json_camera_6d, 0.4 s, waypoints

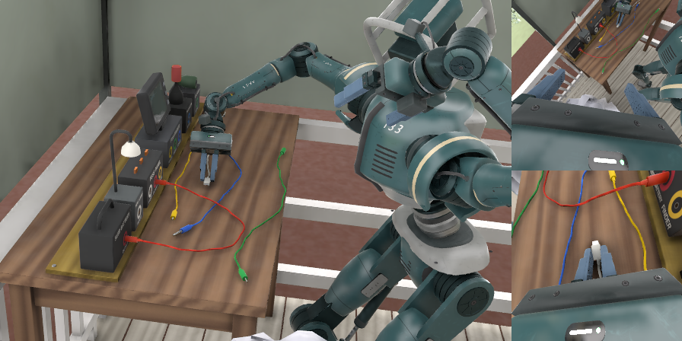R -130 16 1899, -8 95 -30, -100 -8 1, 15. L 189 -103 1187, -58 33 75, 81 22 54, 110. Base. Camera 1747, 7 -88 -46
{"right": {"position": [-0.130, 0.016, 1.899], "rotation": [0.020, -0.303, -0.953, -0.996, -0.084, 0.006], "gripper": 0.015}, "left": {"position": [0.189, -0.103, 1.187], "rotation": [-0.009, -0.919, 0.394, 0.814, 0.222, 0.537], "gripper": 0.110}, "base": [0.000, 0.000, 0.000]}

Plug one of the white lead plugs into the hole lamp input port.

{"right": {"position": [-0.135, -0.016, 1.837], "rotation": [-0.155, -0.326, -0.933, -0.954, -0.197, 0.227], "gripper": 0.000}, "left": {"position": [0.189, -0.103, 1.187], "rotation": [-0.009, -0.919, 0.394, 0.814, 0.222, 0.537], "gripper": 0.110}, "base": [0.000, 0.000, 0.000]}
